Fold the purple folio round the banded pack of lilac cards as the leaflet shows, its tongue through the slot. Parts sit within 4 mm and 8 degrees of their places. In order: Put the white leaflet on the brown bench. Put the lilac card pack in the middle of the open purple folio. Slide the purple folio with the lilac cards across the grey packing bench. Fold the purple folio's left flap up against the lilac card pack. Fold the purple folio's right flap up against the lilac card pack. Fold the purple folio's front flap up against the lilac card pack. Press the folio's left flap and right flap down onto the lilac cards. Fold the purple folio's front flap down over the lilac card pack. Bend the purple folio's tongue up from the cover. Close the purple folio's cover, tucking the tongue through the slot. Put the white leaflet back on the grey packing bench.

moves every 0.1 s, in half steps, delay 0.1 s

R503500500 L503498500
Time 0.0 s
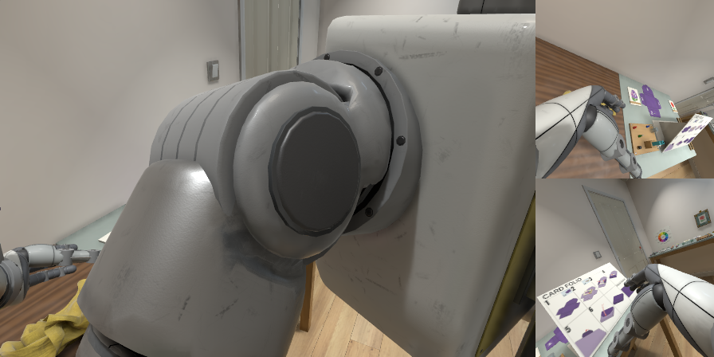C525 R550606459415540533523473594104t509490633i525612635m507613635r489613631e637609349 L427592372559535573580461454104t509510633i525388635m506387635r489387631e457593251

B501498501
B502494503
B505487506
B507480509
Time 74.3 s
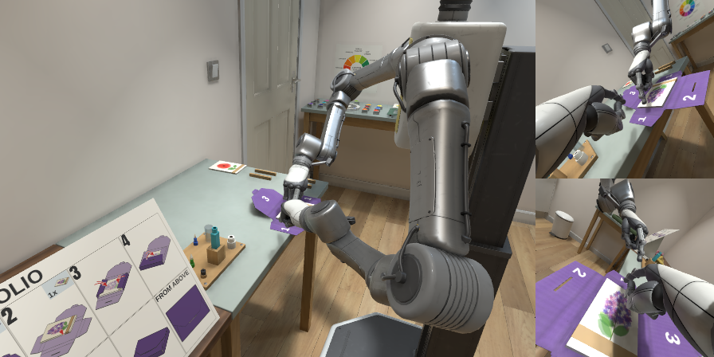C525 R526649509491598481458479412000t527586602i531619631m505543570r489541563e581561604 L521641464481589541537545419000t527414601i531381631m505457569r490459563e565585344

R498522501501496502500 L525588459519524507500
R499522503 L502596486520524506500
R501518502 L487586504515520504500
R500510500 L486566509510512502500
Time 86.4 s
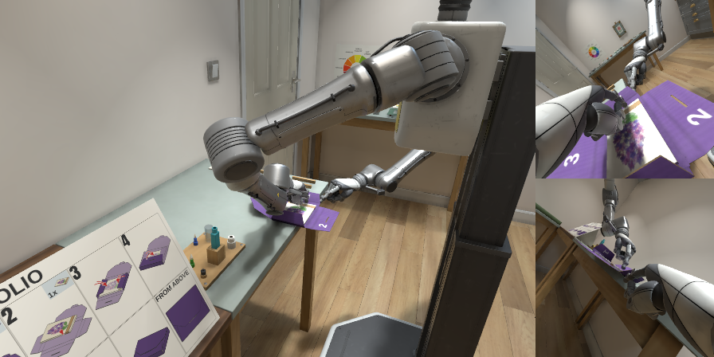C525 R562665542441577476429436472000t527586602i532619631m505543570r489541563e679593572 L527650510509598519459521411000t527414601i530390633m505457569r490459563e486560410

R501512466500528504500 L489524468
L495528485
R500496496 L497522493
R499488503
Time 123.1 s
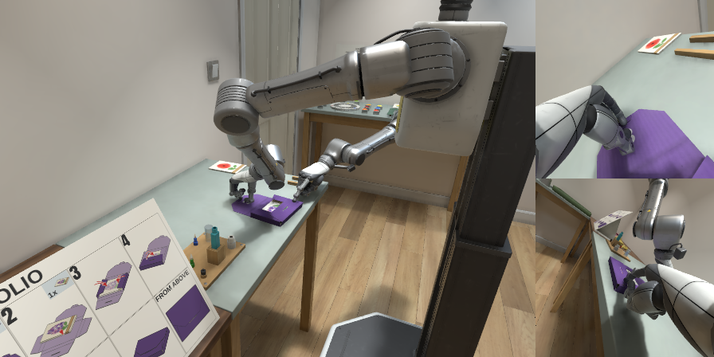C525 R537651533471593479424464446000t527586602i531619631m505543570r489541563e646591592 L480652531493600505584508447001t518462622i519437623m507453580r489457572e485548449

Ri500497501 L499498498500500500500
hold
L499500498
hold
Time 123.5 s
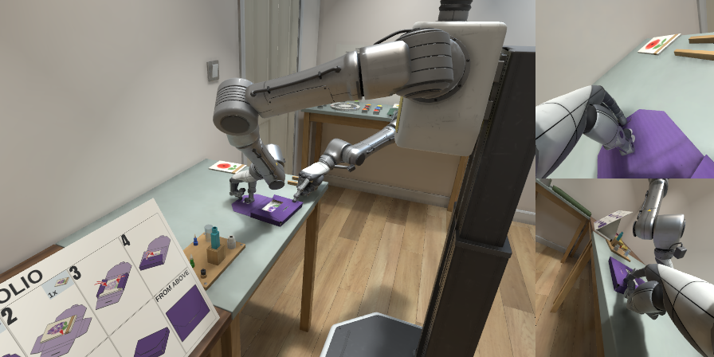C525 R537651533471593479424464446000t527586602i531618631m505543570r489541563e647592592 L480651531493600505584508447002t518462622i518435624m507453580r489457572e485548448

Li498495502
L501498497500500500500i499496502
hold
Li499497501
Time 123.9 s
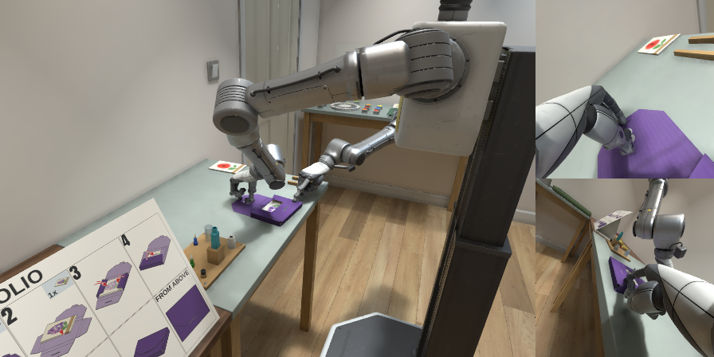C525 R537651533471593480424464446000t527586602i531618631m505543570r489541563e647591592 L481651531493600505584508447002t518462622i518434625m507453580r489457572e485548448

Li499498501
L501498497
Li499499501
Li499500500
hold
Lt500501500i500500499
R499500498 Lt499504500i499496499
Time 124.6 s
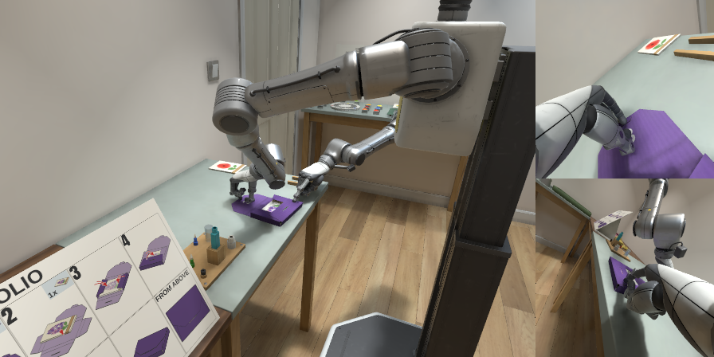C525 R537651533471593479424464446000t527586602i531618631m505543570r489541563e647591592 L481651531493600505584508447002t518462622i518434625m507453580r489457572e485548448

R498500501 Lt499508500i499492499
R498500501i500498501 L497500499t499508500i498490499
Ri500498501 L494500501500498500500i498491499
R499500498 L488498503
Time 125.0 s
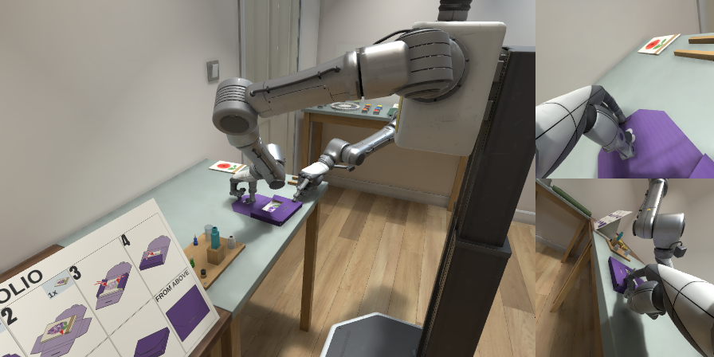C525 R537651533471593479424464445000t527586602i532618631m505543570r489541563e646591593 L480651531493600505584508447012t517469622i517427624m507453580r489457572e485548448

L487494506499500498500i500502500
L486494502495500494500t500497499i500503499r500500499
Ri499498501 L488496497491500486500t501491498i502509498m500500497r500500497
L488496494488500479500t501485496i502514495m500500496
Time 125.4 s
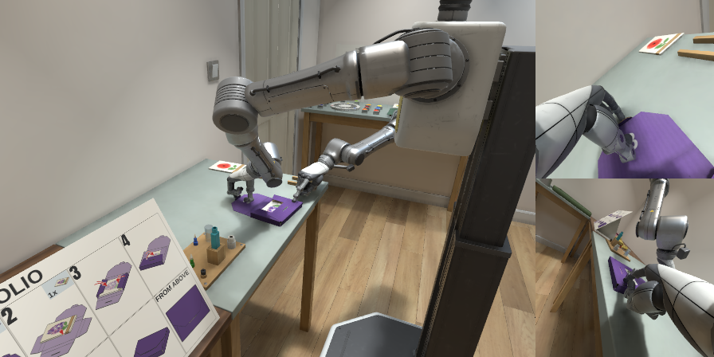C525 R537651533471593479424464445000t527586602i532618631m505543570r489541563e646591593 L478651532495600503585506447015t516470622i517425623m507453580r489457571e485547449

L489496492483500475500t500503500i500501501m500500501r500500501e498458523
Ri498498500 L488494488483500473500t499508502e499452529
L486494485483500473500i498493503m499500502e501452530
L484494485483500473500i499497501m499500501
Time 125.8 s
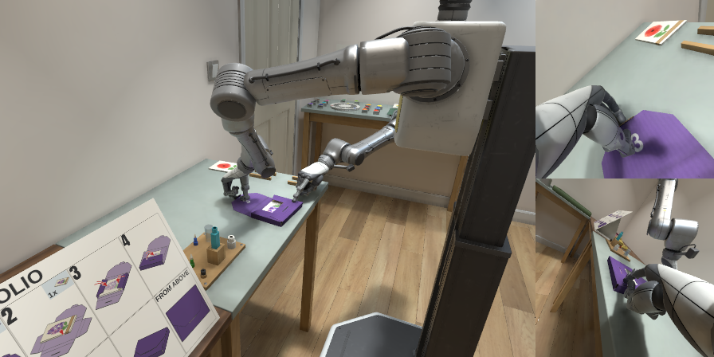C525 R536651533471593479424464445000t527586602i532618632m505543570r489541563e646591593 L476651530512599493584486448009t517467621i518430623m507453580r489457571e484539453

Ri499499501 L485494487483500473500i500499500
Ri499498501 L487494491483500475500e511480532
Ri499499501 L489492492484500476500e509498524
L497496495490500483500e507508514
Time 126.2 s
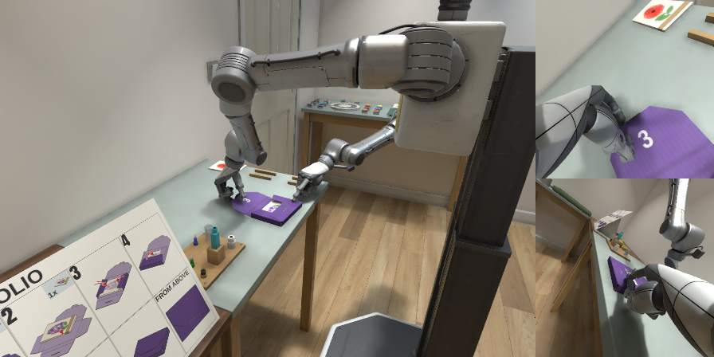C525 R537651533471593480424464445000t527586602i531618631m505543570r489541563e646591593 L473650527530593481579464451014t516471622i518427623m506453580r489457571e485532459

L500496496
Ri500499500
hold
hold
